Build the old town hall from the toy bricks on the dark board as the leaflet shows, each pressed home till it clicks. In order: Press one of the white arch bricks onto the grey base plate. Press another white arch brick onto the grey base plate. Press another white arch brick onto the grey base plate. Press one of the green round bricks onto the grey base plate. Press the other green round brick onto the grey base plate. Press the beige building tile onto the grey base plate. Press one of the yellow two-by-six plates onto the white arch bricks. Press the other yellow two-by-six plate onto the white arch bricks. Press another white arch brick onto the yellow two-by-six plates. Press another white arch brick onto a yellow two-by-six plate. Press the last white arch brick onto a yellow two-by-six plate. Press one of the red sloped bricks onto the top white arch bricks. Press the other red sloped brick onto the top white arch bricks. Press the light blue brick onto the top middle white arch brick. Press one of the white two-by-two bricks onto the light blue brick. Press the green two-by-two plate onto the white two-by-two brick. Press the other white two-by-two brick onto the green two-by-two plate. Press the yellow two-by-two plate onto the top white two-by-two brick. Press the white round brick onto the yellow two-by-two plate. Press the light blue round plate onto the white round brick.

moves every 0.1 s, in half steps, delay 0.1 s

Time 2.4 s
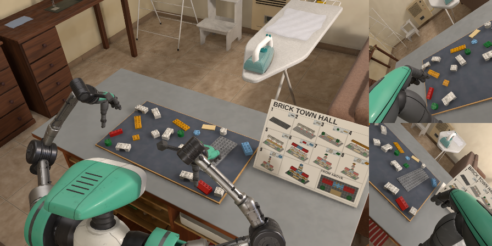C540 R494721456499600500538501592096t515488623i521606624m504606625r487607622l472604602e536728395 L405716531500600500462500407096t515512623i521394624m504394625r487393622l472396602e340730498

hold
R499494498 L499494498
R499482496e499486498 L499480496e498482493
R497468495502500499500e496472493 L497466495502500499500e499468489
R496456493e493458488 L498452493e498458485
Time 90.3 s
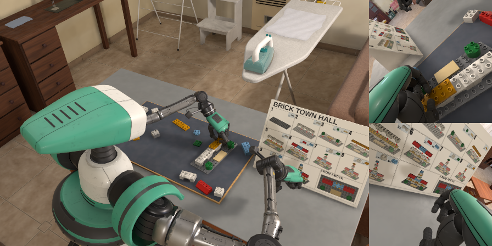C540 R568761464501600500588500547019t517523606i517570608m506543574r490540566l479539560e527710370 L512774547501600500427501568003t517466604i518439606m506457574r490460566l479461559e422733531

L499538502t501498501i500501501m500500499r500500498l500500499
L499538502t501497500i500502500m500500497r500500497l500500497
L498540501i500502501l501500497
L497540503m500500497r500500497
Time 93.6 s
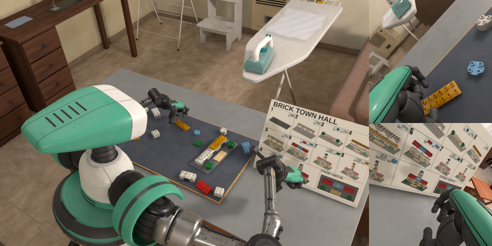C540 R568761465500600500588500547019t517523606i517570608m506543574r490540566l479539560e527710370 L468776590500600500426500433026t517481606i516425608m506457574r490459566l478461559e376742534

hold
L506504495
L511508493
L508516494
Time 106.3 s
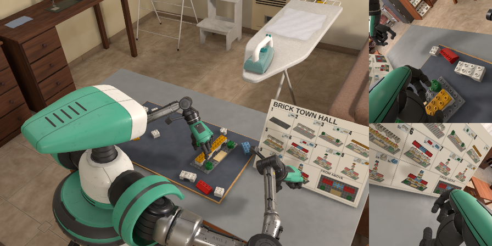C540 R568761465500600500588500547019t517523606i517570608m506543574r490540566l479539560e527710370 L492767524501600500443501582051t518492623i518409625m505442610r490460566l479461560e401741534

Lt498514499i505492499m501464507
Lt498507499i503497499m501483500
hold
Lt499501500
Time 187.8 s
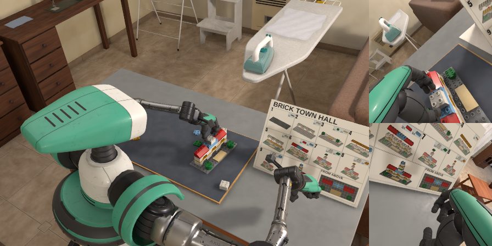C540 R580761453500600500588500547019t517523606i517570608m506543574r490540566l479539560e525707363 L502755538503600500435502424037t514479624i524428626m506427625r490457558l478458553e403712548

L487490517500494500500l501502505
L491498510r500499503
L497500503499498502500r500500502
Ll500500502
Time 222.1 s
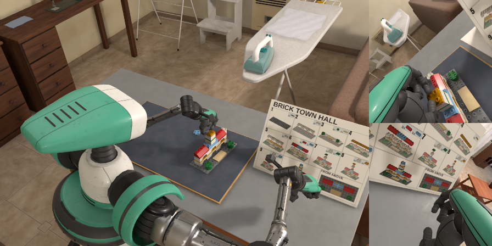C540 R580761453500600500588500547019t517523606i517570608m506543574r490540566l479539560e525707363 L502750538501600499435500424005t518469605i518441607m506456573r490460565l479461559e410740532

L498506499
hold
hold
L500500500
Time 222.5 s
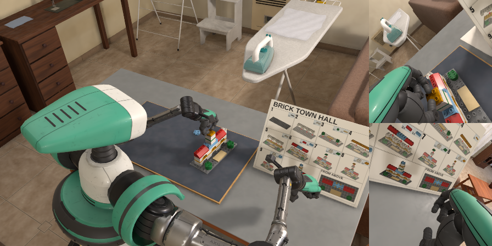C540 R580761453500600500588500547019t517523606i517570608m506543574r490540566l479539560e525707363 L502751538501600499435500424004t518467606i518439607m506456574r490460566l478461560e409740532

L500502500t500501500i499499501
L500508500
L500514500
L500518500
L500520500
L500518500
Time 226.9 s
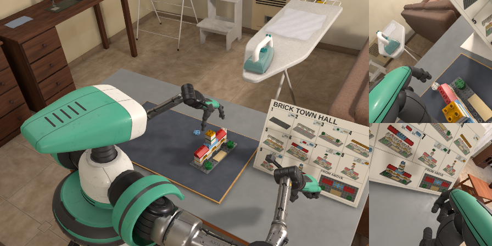C540 R580761453500600500588500547019t517523606i517570608m506543574r490540566l479539560e525707363 L507745547501600500424501435091t515505624i524400625m506397625r490460566l478461560e411736535

L523534547500526500500t500489500i500511500m500512500
L525548549500526500500t500488500i500511500m500512500
L524558551501526498500t500492500i500512500m500512500
L525560549501526498500i500504500m500511500
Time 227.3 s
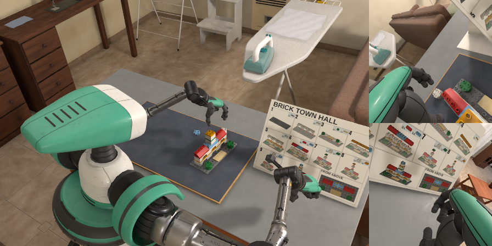C540 R580761453500600500588500547019t517523606i517570608m506543574r490540566l479539560e525707363 L512751556500600499414500449059t515488625i524416626m506413625r490460566l478461560e412734536

L523560547502524499500t500497500i500504500m500505500
L522556544502522499500t500501500m500500499
L518550537500518500500t500495499i500505499m500501499r500500499l501500499
L515542527500516500500t500499500i500501500m500501500r500500499
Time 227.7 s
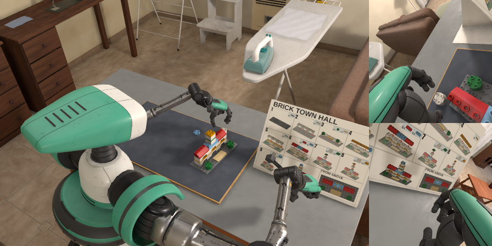C540 R580761453500600500588500547019t517523606i517570608m506543574r490540566l479539560e525707363 L517763566500600500406500465046t515483625i524423626m506422625r490460566l478461560e415733535

L509532517502510499500t500495499i500502500m500504500
L505522510t500501500i500499500m500501500r500500501
L501514504501502498500i500499500r500500501l500500501
hold
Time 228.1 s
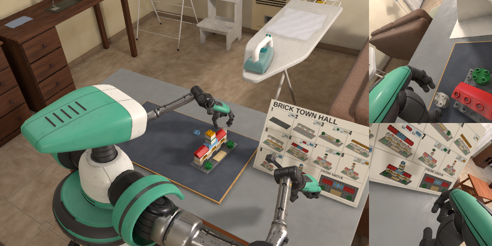C540 R580761453500600500588500547019t517523606i517570608m506543574r490540566l479539560e525707363 L519771570500600500404500472040t515480624i524425625m506424625r490460566l479461559e418733534

L500500500500500500500
L500498500
L501498498
L502502494
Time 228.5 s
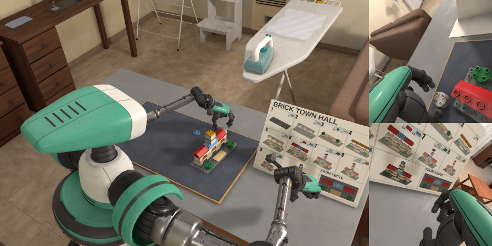C540 R580761453500600500588500547019t517523606i517570608m506543574r490540566l479539560e525707363 L519772571500600500404500473043t515482624i524424625m506424625r490460566l479461560e418733534

L503506490500502500500
L502512492
L501516496
L501520498
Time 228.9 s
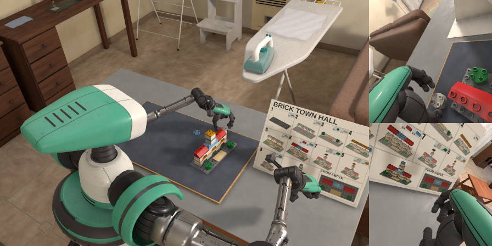C540 R580761453500600500588500547019t517523606i517570608m506543574r490540566l479539560e525707363 L520773569500600500404500474043t515482624i524424625m506424625r490460566l479461560e418733533

L500518500
L498514499
L498508499
L500504500
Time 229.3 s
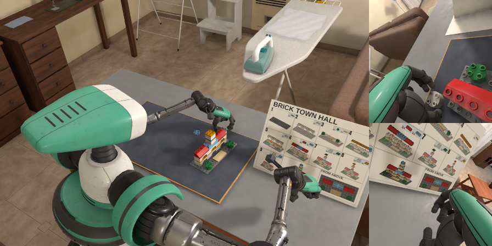C540 R580761453500600500588500547019t517523606i517570608m506543574r490540566l479539560e525707363 L520777569500600500404500474043t515482624i524424625m506424625r490460566l479461560e418734532

hold
hold
Lt500498500i500503500m500502500
Lt500492500i500508500m500507500
Lt500489500i500512500m500511500
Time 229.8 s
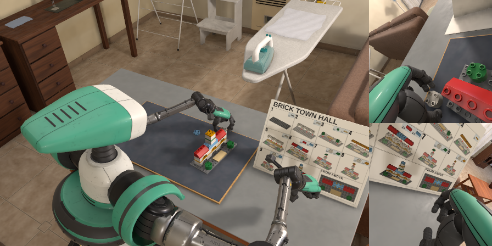C540 R580761453500600500588500547019t517523606i517570608m506543574r490540566l479539560e525707363 L520777569500600500404500474042t515482624i524425625m506424625r490460566l479461560e418734532

Lt500489500i500512500m500511500
Lt500491500i500506500m500510500
Lt500495498i499503498m500500499r500500499l500500499
Lt501487496i498505498m500503498r500500497l500500497
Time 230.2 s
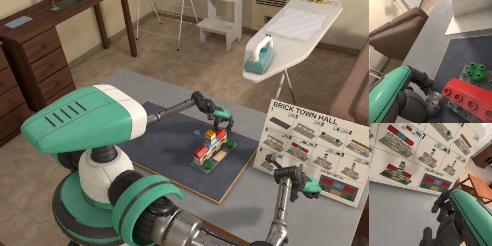C540 R580761453500600500588500547019t517523606i517570608m506543574r490540566l479539560e525707363 L520777569500600500404500474026t515475625i524434626m506434626r490460566l479461560e418734532

Lt502480493i498509497m500506496
L500496500t502482495r500500497l501500497
L499484498t502481495i499512497m500510497r500500497l501499497
L497466495t502482495r500500497
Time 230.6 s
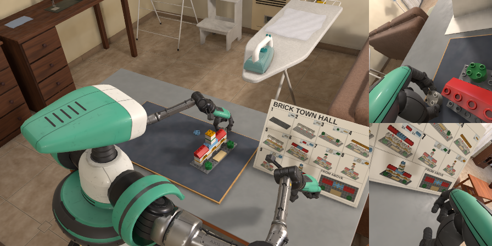C540 R580761453500600500588500547019t517523606i517570608m506543574r490540566l479539560e525707363 L520777569500600500404500474025t515472624i524433626m506433625r490460563l479461557e418734532

L493446488500502500500r500500497l500500498
L490428478500504500500r500500497l500500498
L484416470500506500500
L480410463499506502500r500499498l500499498e483482520
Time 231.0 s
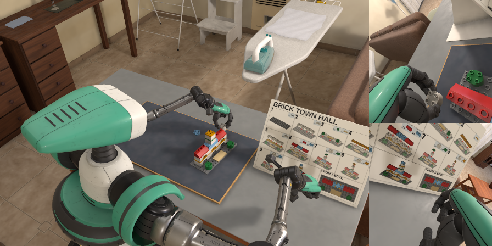C540 R580761453500600500588500547019t517523606i517570608m506543574r490540566l479539560e525707363 L518767567500600500403500475024t515473624i524434626m506433625r490460560l479460554e416733534

L474418448498510501500e477488520
L468430434498512499500
L462440426498514499500r500499499l500499499
L461444423498514501500
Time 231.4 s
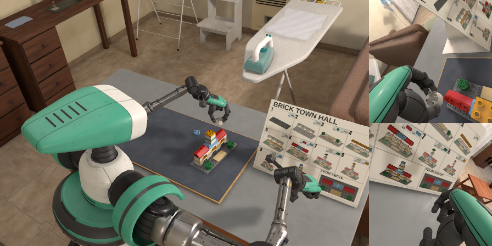C540 R580761453500600500588500547019t517523606i517570608m506543574r490540566l479539560e525708363 L513750556501600500402501481024t515473624i524434626m506433625r490459558l478459552e411732538

L462462426498512501500
L468482434498512501500r499499499
L475500453498510501500
L484510470
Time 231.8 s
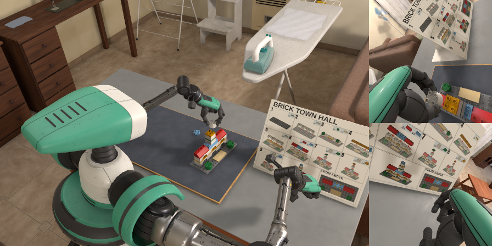C540 R580761453500600500588500547019t517523606i517570608m506543574r490540566l479539560e525708363 L505742541501600500400501490024t515473624i524434626m506433625r490458557l478458551e406733539

L492508485
hold
L500500500500502500500
hold
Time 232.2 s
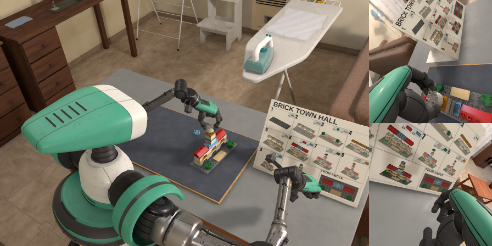C540 R580761453500600500588500547019t517523606i517570608m506543574r490540566l479539560e525708363 L503743537501600499400501492024t515473624i524434626m506433625r490458556l478458551e404735538

hold
L498506499500496500500t503481494r500499499
L498512499502492499500
L498514499
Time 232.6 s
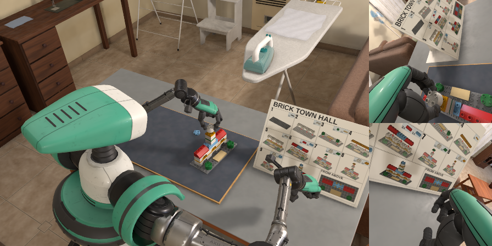C540 R580761453500600500588500547019t517523606i517570608m506543574r490540566l479539560e525708363 L503744537501600499400501492024t515473624i524434626m506433625r490458556l478458551e404735538

L498510499
L498506499
hold
hold
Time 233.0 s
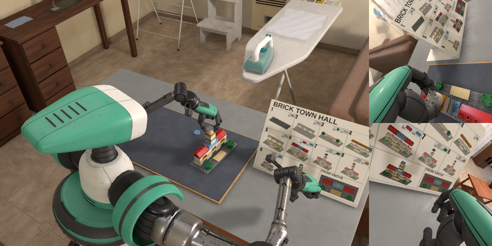C540 R580761453500600500588500547019t517523606i517570608m506543574r490540566l479539560e525708363 L503746537501600501401501490024t516473624i524434626m506433625r490457556l478458551e403736538

L500504500t503475492i497514496m499512495
L500510500t504473491i497515495
L500514500m499513494
L500518500m500512495
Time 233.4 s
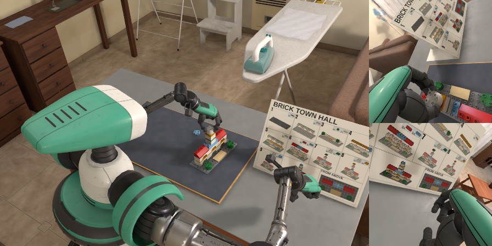C540 R580761453500600500588500547019t517523606i517570608m506543574r490540566l479539560e525708363 L503746537502600501401502490024t515473624i524434626m506434625r490457556l478458551e403736538

L499520502
L499518502
hold
L500520500
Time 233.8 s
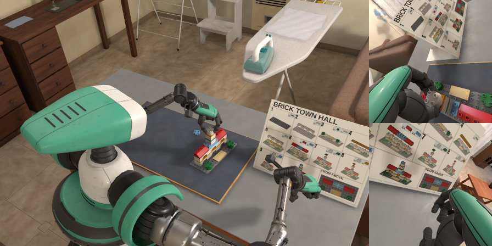C540 R580761453500600500588500547019t517523606i517570608m506543574r490540566l479539560e525708363 L503747537502600501401502490024t515473624i524435625m506434624r490457556l478458551e402737537

hold
hold
L498512501t503479494i499511497m500509497
L498504501500500500500t501493498i500504499m500503499
L498502501t500501500i499500500m500500499
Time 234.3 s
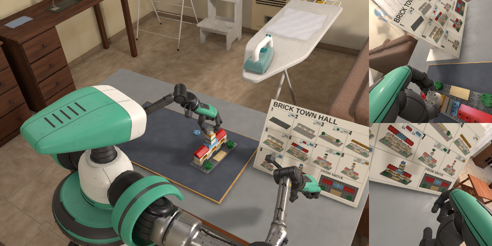C540 R580761453500600500588500547019t517523606i517570608m506543574r490540566l479539560e525708363 L503747537502600501401502490024t515473624i524435625m506434624r490457556l478458551e402737537

Lt500501500i499499500m500499500
Lt500502500i499498500m500499500
Lt500502500i500498500m500498500
Lt500503500i500498500m500498500
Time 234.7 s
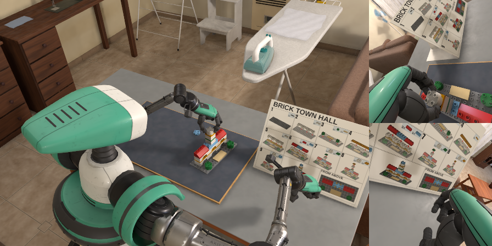C540 R580761453500600500588500547019t517523606i517570608m506543574r490540566l479539560e525708363 L503747537502600501401502490028t515475624i523432626m506432624r490457556l478458551e402737537

L500498500i500498500m500497500
L500486500t500505500i500494499m500494500r500501502l500500502
L499472502m500496500r500502506l500501504
L493464515500504500500i500496500m500497501r500501505l500501503
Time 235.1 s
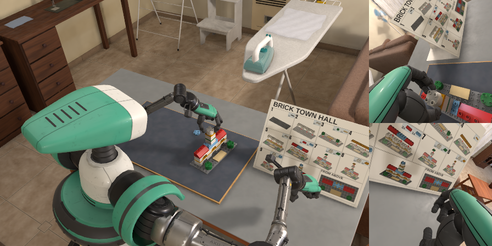C540 R580761453500600500588500547019t517523606i517570608m506543574r490540566l479539560e525708363 L503747537502600501401502490035t515478624i523429625m506428625r490458556l478458551e402737538

L487466528500506500500l501502505
L486480533500506500500r500502503l500501503
L487492528500506500500r500502504l500500502
L493498517l500500502
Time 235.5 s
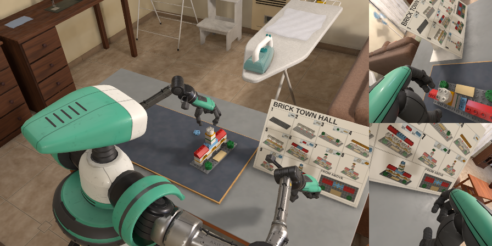C540 R580761453500600500588500547019t517523606i517570608m506543574r490540566l479539560e525708363 L501741542502600501400502493042t515481624i524425625m506425625r490459562l478460557e402734540

Lr500500502
Lr500499501
L500500500r500499501l501500501
hold
Lt500503501i499496501m500504498
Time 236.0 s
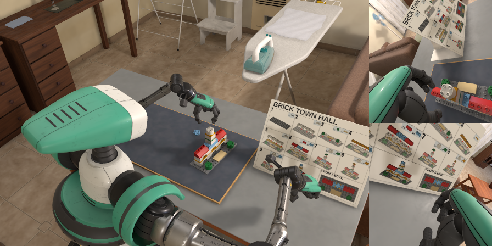C540 R580761453500600500588500547019t517523606i517570608m506543574r490540566l479539560e525708363 L500740544502600501400502495042t515482624i524425625m506425625r490460566l478460559e401733540

Lt500512502i497486502m499517487
Lt500522501i495476500m499530468
Lt501524499i494477498m500525459l500501500
Lt500518497i494484497m501512465
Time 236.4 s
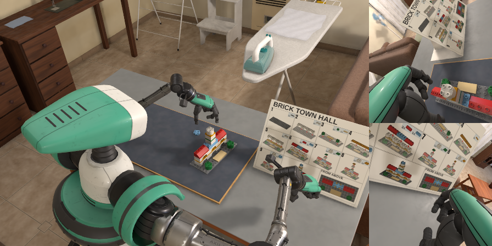C540 R580761453500600500588500547019t517523606i517570608m506543574r490540566l479539560e525708363 L500740544502600501400502495056t515499626i520405627m505451602r490460566l479460559e401733540

Lm501502485
Lt500504499m501501494
Li500499500m500500497
Lt500497501i500503501
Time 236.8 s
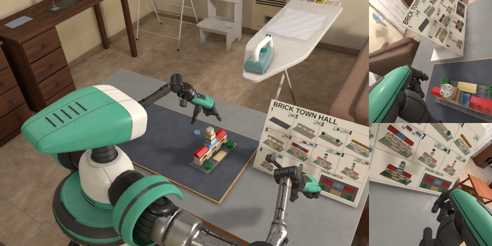C540 R580761453500600500588500547019t517523606i517570608m506543574r490540566l479539560e525708363 L500740544502600501400502495071t515512623i515395624m506457577r490460566l478461559e401733540

L496506505499502502500t500491501i500508501
L494514513t500489501i500511501
L491524524500504500500t500489500i500513498
L486532531500508500500t500491496i500512491
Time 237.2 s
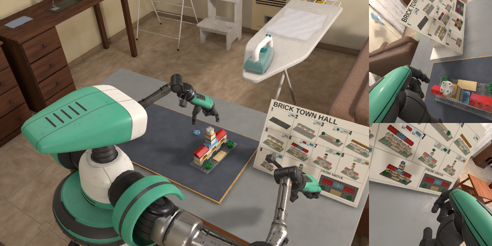C540 R580761453500600500588500547019t517523606i517570608m506543574r490540566l479539560e525708363 L499742546501600501400501496056t515502625i515405625m506456575r490460566l478461559e400733540

L482544538500508500500t500489490i501513484
L480550544499510502500t501488483i501511485
L479554548499510502500t501490486i500503493
L479556548500510500500t500496492i500503497
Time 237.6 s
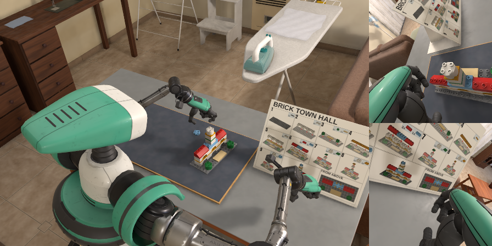C540 R580761453500600500588500547019t517523606i517570608m506543574r490540566l479539560e525708363 L496752554501600500400501503032t516487612i516423609m506456575r490460566l478461559e396735540

L478560545500510500500t499497497
L480558546500510500500t499499501i500502499m500500499
L480556544499508502500t500493498i501507498m500500497r500500498l500499498
L481552540499508502500t500499500i500501500m500500499r501500500l501500500
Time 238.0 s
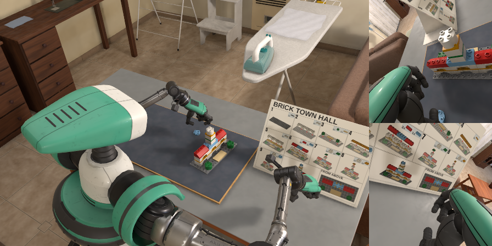C540 R580761453500600500588500547019t517523606i517570608m506543574r490540566l479539560e525708363 L491764564500600500401500510027t515483607i516425607m506456574r490460566l478461559e392737539

L486546533500508500500t501500499m500500501r500500501
L489538524r500500501l500500501
L493530515502502501500
L496520507502502501500i500499500
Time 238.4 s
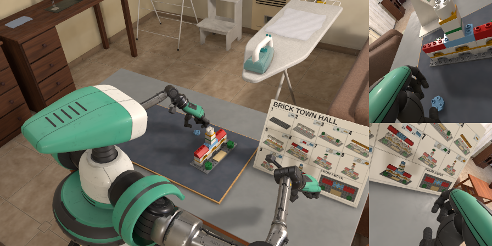C540 R580761453500600500588500547019t517523606i517570608m506543574r490540566l479539560e525708363 L489774571500600500401500514025t516481606i516425607m506456574r490460566l479461559e392738539

L499512502
L500504500
hold
hold
hold
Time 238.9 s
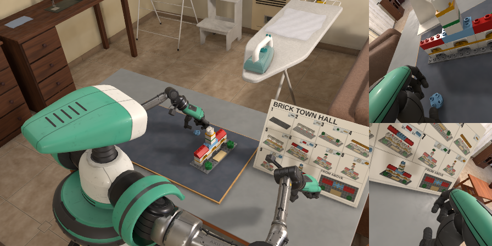C540 R580761453500600500588500547019t517523606i517570608m506543574r490540566l479539560e525708363 L488776571500600500401500515026t516481606i516425607m506456574r490460566l478461559e392738538

L499514502
L499528504
L499534504
L499530502
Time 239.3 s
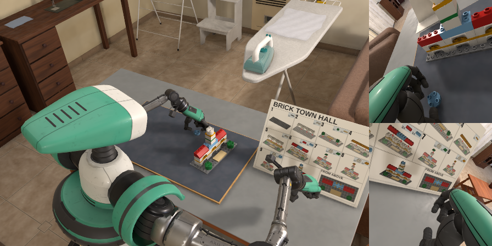C540 R580761453500600500588500547019t517523606i517570608m506543574r490540566l479539560e525708363 L488780572500600500401500515026t516481606i516425607m506456574r490460566l478461559e392739538

L500520500
L500510500t500498500i500503500
Lt500496500i500505500
hold
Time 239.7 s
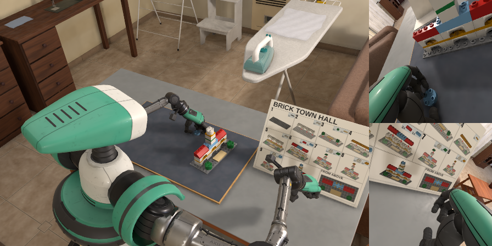C540 R580761453500600500588500547019t517523606i517570608m506543574r490540566l479539560e525708363 L488784572500600500401500515024t516481606i516426607m506456574r490460566l478461559e393740537

L498500499t501497500i501505500
Li501505500
Lt500499500
L500500500t500497500i500505500
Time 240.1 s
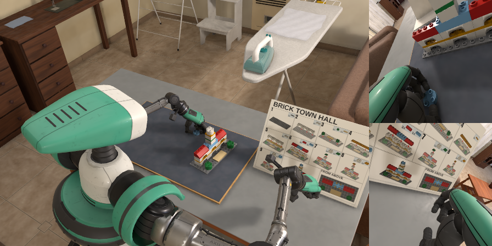C540 R580761453500600500588500547019t517523606i517570608m506543574r490540566l479539560e525708363 L488784572500600500401500515018t517477606i518432607m506456574r490460566l478461559e393740537

Lt499500500i500501500
Lt500498499i500502499m500500499r500500499l501500499
Lt501496498i501504498m500500497r500500497l501500497
L500498500t501495499i501505498
L501482496498498499500t500494499i501507498m500500497r500500497l501500497
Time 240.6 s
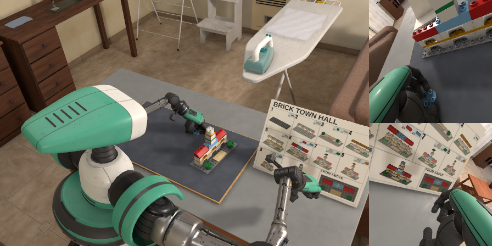C540 R580761453500600500588500547019t517523606i517570608m506543574r490540566l479539560e525708363 L488784572500600500401500515016t517476606i517433607m506456573r490460565l479461558e393740537

L505460489499492498500m500500497r500500497l501500498
L512440474501478498500t500494498m500500497r500500497l500500498
L517428457500464500500m500500497r500500497l500500498
L523420446499456502500
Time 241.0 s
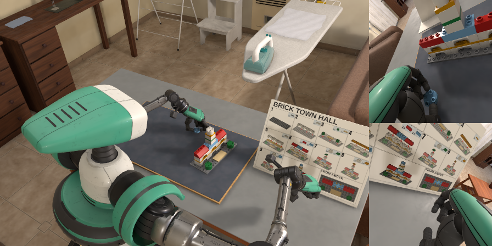C540 R580761453500600500588500547019t517523606i517570608m506543574r490540566l479539560e525708363 L489776569501600500400501508015t517475607i517434608m506456569r490460561l479461555e391740537

L524416442499454502500t500494497m500500497r500499497l500499498
L526416441500452500500
L526418441500450500500m500500497l500499498
L527418439498450499500m500499497r499499499
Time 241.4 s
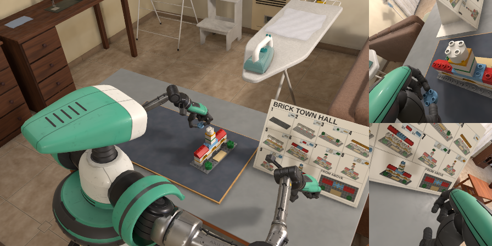C540 R580761453500600500588500547019t517523606i517570608m506543574r490540566l479539560e525708363 L494759558500600500403500475015t517475607i517433608m506456566r491459558l479460553e392739538

L527424439498448501500
L527446437499446502500
L527470437500448500500r500499499l500499499
L521494450500460500500
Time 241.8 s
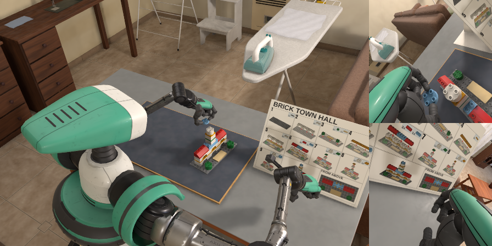C540 R580761453500600500588500547019t517523606i517570608m506543574r490540566l479539560e525708363 L500744545500600499420500440016t517475607i517433608m506455563r490459557l478459551e405737536

L514508469499474502500
L505510485499488502500
hold
hold
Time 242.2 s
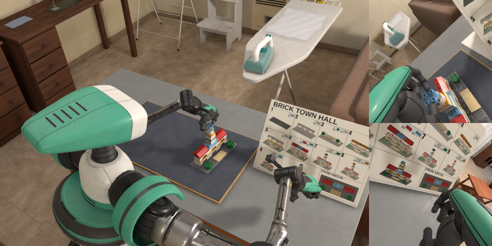C540 R580761453500600500588500547019t517523606i517570608m506543574r490540566l479539560e525708363 L503744538500600499434500425016t517475607i517433608m506455563r490458556l478458551e412738533

L500500500
L502502501
L502506501498500501500
L502512501
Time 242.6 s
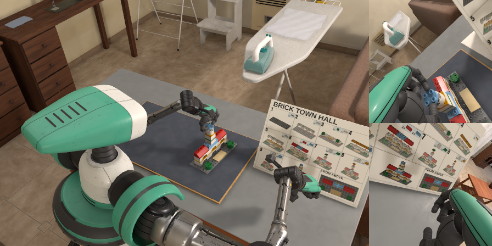C540 R580761453500600500588500547019t517523606i517570608m506543574r490540566l479539560e525708363 L503745538500600499434499425016t517475607i517433608m506455563r490458556l478458551e412738533

L502512501498498501500
L500512500
hold
hold
